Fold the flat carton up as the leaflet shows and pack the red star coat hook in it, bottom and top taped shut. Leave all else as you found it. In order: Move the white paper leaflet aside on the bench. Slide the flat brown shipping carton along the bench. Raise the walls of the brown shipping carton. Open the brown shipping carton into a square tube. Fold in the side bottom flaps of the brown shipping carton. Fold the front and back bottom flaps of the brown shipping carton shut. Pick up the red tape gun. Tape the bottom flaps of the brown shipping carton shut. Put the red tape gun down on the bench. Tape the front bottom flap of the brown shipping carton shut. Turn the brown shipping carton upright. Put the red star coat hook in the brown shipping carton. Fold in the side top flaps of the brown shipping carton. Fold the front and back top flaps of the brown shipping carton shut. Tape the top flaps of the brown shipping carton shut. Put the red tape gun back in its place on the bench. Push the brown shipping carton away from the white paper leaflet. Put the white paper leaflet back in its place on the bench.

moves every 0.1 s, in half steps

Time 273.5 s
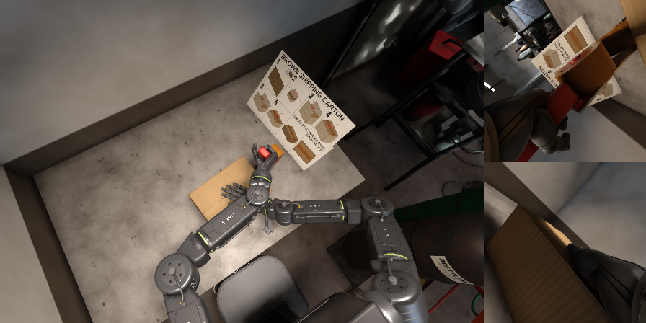C569 R521751297462591518417458538025t543588563i523621581m504629585r485622582l466604570e629699279 L534697335460514590409485462000t502476600i516472575m505474569r494479566l485477566e478677235

L495498492488514516500
Ri499494506 L493500491485514521500
L492500493482508522500
Ri498494506 L493500496485502517500m500500496
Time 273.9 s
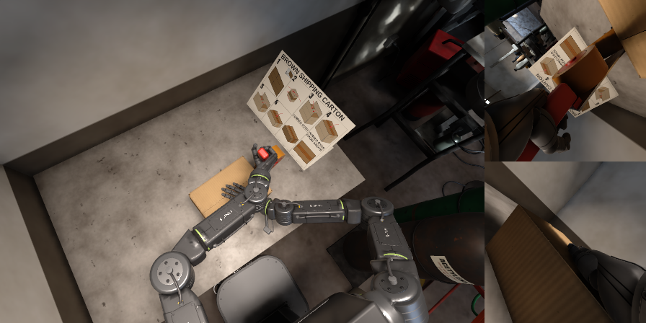C569 R521751297462591518417458538025t543588563i523621581m504629585r485622582l466604570e629699279 L534697335464515592409475468000t502476600i517471577m505474569r494480566l485477566e476670236

Rt500499502m500486513 L495500497
Li500502497
hold
Rt499499501 Li499503496
Rt499500501
Rr501497504 L496500495494500506500
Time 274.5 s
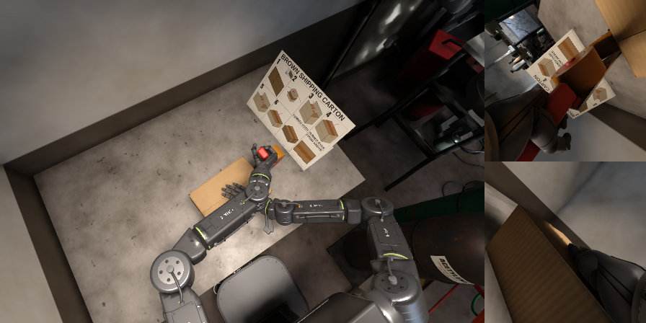C569 R521751297462591518417458537025t543588562i522620581m504629586r485622582l466604570e629699279 L534697335463517591410472468000t503477600i517470577m505474570r494480566l485477566e477668237

Rt500499501 L495498492490500508500
Rt499499501m500486513 L493498491489500510500
Rr501498503
Rt500499502r501497504 L490494489493502503500
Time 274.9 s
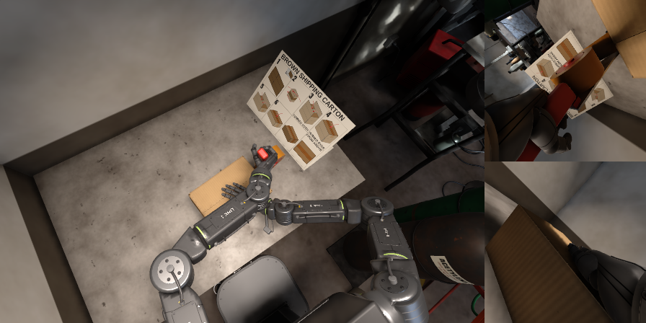C569 R521751297462591518417458537025t543588562i522620581m504629586r485622582l466604570e629699279 L533697334461518590410469468000t504477601i517470577m505474570r494480566l485477566e477666238

Rt503498502r501496504 L481484484499502497500
Rt502499502r501494506 L472474476505502491500
Rt501499502 L469470474506502490500
Rt500499502m499486512r500497503 L469468474506502490500
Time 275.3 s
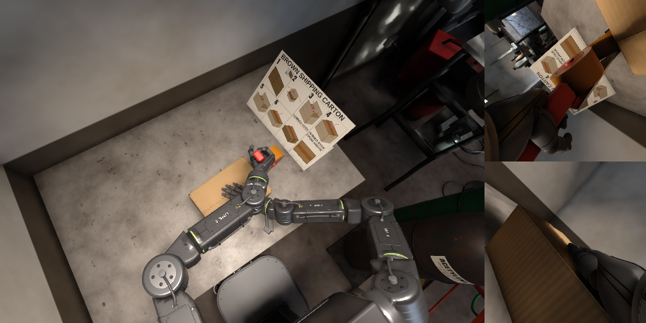C569 R521751297462591518417458537024t544588563i522620581m504629586r486622582l466604570e629699279 L530694332462516591409476466000t504478601i517470577m505474570r494480566l485477566e472668234

Rt498500501i499495506 L468470476506502490500m500499496
Rm499486512 L469472474506502490500
L464478471506502490500
Ri499495506r500497503 L457484467508502491500
